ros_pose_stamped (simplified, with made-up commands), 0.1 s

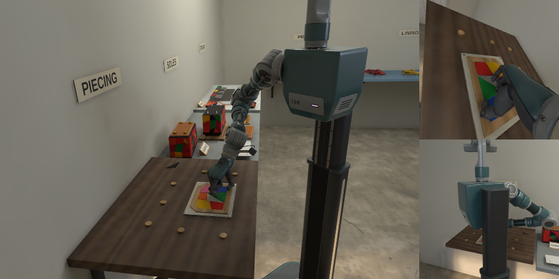R 300 -187 839, 1 7 -100, 100 9 2, 33, tips 16 14 109, 16 81 110, 7 44 67, -10 41 61, -21 41 55. Base. Camera 885 589 1446, -53 -77 -36, -81 58 -4
pose: {position: {x: 0.3004, y: -0.1866, z: 0.8390}, orientation: {x: -0.674, y: -0.738, z: -0.032, w: 0.020}}
gripper: {position: 0.0333}
thumb: {thumb_x: 0.0156, thumb_y: 0.0140, thumb_z: 0.1088}
index: {index_x: 0.0158, index_y: 0.0809, index_z: 0.1101}
middle: {middle_x: 0.0066, middle_y: 0.0436, middle_z: 0.0672}
ring: {ring_x: -0.0096, ring_y: 0.0410, ring_z: 0.0606}
little: {little_x: -0.0215, little_y: 0.0406, little_z: 0.0548}
base: {forward: 0.0000, left: 0.0000, turn_left: 0.000}

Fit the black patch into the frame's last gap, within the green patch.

pose: {position: {x: 0.3007, y: -0.1864, z: 0.8442}, orientation: {x: -0.674, y: -0.738, z: -0.031, w: 0.019}}
gripper: {position: 0.0339}
thumb: {thumb_x: 0.0156, thumb_y: 0.0134, thumb_z: 0.1094}
index: {index_x: 0.0159, index_y: 0.0809, index_z: 0.1101}
middle: {middle_x: 0.0066, middle_y: 0.0436, middle_z: 0.0729}
ring: {ring_x: -0.0096, ring_y: 0.0396, ring_z: 0.0627}
little: {little_x: -0.0214, little_y: 0.0406, little_z: 0.0559}
base: {forward: 0.0001, left: 0.0000, turn_left: 0.000}
